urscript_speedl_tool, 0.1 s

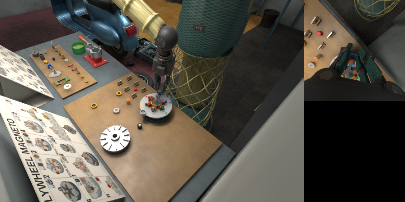R 62 557 607, 0 100 0, 95 0 -31, 21. Base. Camera 655, 2 74 67, 100 -3 0

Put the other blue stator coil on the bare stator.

speedl(in_tool([0.001, 0.003, 0.011, 0.00, 0.00, 0.00]), a=5)
rq_move(255)
set_base([0.000, 0.000, 0.00])
